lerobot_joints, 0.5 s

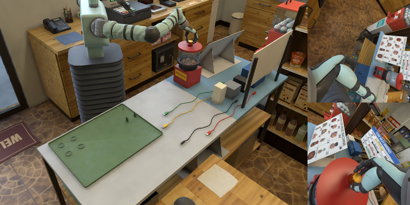R joints 80 56 -63 88 87 -99 99, 600 -233 320, 0 0 -100, 94 -35 0, 26, tips 10 20 104, 22 57 105, 3 60 106. L joints -38 71 50 138 132 -68 136, 299 301 374, 36 -93 -8, -39 -23 89, 81, tips 13 10 103, 18 -89 104, 3 -90 105. Torso joints 344. Base. Camera -16 -1743 1063, 19 77 -62, 97 -23 1
{"right_j1.pos": 79.8, "right_j2.pos": 55.7, "right_j3.pos": -63.2, "right_j4.pos": 87.6, "right_j5.pos": 86.8, "right_j6.pos": -98.6, "right_j7.pos": 99.4, "right_grip.pos": 33, "right_thumb_x.pos": 10.2, "right_thumb_y.pos": 19.7, "right_thumb_z.pos": 104.1, "right_index_x.pos": 22.4, "right_index_y.pos": 56.7, "right_index_z.pos": 105.4, "right_middle_x.pos": 3.2, "right_middle_y.pos": 60.4, "right_middle_z.pos": 105.6, "left_j1.pos": -38.1, "left_j2.pos": 70.9, "left_j3.pos": 49.8, "left_j4.pos": 137.6, "left_j5.pos": 132.4, "left_j6.pos": -67.5, "left_j7.pos": 135.9, "left_grip.pos": 100, "left_thumb_x.pos": 12.7, "left_thumb_y.pos": 10.3, "left_thumb_z.pos": 103.3, "left_index_x.pos": 17.8, "left_index_y.pos": -89.0, "left_index_z.pos": 104.3, "left_middle_x.pos": 3.4, "left_middle_y.pos": -89.5, "left_middle_z.pos": 105.3, "t1.pos": 343.6, "forward.pos": 0.0, "left.pos": 0.0, "turn_left.pos": 0.0}

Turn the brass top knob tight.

{"right_j1.pos": 71.3, "right_j2.pos": 59.1, "right_j3.pos": -51.7, "right_j4.pos": 83.4, "right_j5.pos": 97.0, "right_j6.pos": -77.4, "right_j7.pos": 38.9, "right_grip.pos": 42, "right_thumb_x.pos": 12.2, "right_thumb_y.pos": 16.0, "right_thumb_z.pos": 105.1, "right_index_x.pos": 20.4, "right_index_y.pos": 62.7, "right_index_z.pos": 105.4, "right_middle_x.pos": 5.4, "right_middle_y.pos": 63.2, "right_middle_z.pos": 105.7, "left_j1.pos": -38.0, "left_j2.pos": 71.0, "left_j3.pos": 49.7, "left_j4.pos": 137.5, "left_j5.pos": 132.3, "left_j6.pos": -67.5, "left_j7.pos": 135.9, "left_grip.pos": 100, "left_thumb_x.pos": 12.7, "left_thumb_y.pos": 10.3, "left_thumb_z.pos": 103.3, "left_index_x.pos": 17.8, "left_index_y.pos": -89.0, "left_index_z.pos": 104.3, "left_middle_x.pos": 3.4, "left_middle_y.pos": -89.4, "left_middle_z.pos": 105.3, "t1.pos": 343.6, "forward.pos": 0.0, "left.pos": 0.0, "turn_left.pos": 0.0}
